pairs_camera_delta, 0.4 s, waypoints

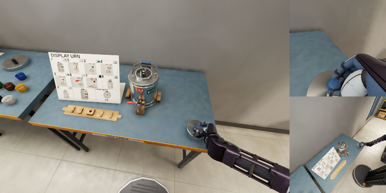R 279 161 652, -34 14 93, 81 -46 36, 17, tips 13 23 104, 19 53 105, 5 53 105, -8 33 51, -18 33 46. Base. Camera 675, 0 -63 -78

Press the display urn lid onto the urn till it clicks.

position x=-36 y=-57 z=-18 rotation rx=+0.0 ry=-2.6 rz=-3.0 grip=-15 thumb thumb_x=+2 thumb_y=+19 thumb_z=-7 index index_x=-1 index_y=-9 index_z=-3 middle middle_x=+0 middle_y=-10 middle_z=-4 ring ring_x=+0 ring_y=+0 ring_z=-2 little little_x=+0 little_y=+0 little_z=-2 | base forward=+0 left=+0 turn_left=+0.0
